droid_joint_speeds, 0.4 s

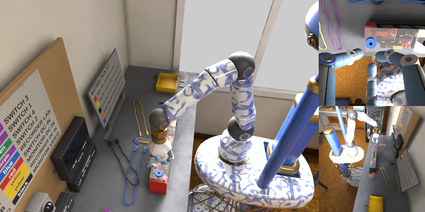R joints -14 9 18 113 -4 59 153, 387 190 231, 0 -1 -100, -48 -88 1, 22, tips 0 -26 144, 14 8 142, -14 8 142. Torso joints 556. Base. Camera 304 771 1075, 11 -73 -67, -99 -16 2

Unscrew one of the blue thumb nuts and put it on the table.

[-0.06, 0.08, -0.01, 0.02, -0.03, -0.08, 0.30, 0.71, 0.000, -0.012, 0.007, 0.028, 0.016, 0.013, -0.028, 0.016, 0.013, 0.000, 0.000, 0.000, 0.000]
